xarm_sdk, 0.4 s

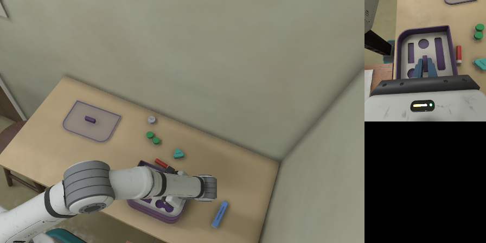R 468 -294 76, -8 64 -77, 99 10 -2, 12. Base. Camera 138 -457 1140, 49 18 -85, 47 -88 9
arm.set_servo_cartesian([468.2, -294.3, 76.1, -178.6, -40.0, 95.0])
arm.set_gripper_position(89)
base.move(0.0, 0.0, 0.0)

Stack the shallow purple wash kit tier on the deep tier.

arm.set_servo_cartesian([466.9, -295.3, 71.7, -180.2, -40.1, 96.0])
arm.set_gripper_position(206)
